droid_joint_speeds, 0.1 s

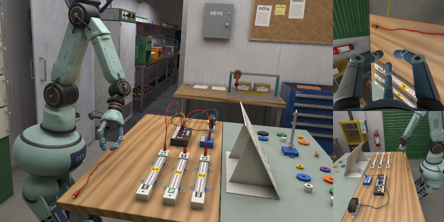R joints 10 7 140 -69 38 -20, 293 -209 121, 3 -61 -79, 34 75 -57, 28, tips 0 -22 147, 19 11 147, -19 11 146. Torso joints 276. Base. Camera 754 -1245 561, -21 95 -25, 97 23 5

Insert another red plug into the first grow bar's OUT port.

[0.69, 0.23, 0.15, -1.32, -0.11, -0.01, 0.80, 0.000, 0.000, 0.000, 0.000, 0.000, 0.000, 0.000, 0.000, 0.000, 0.000, 0.000, 0.000, 0.00]
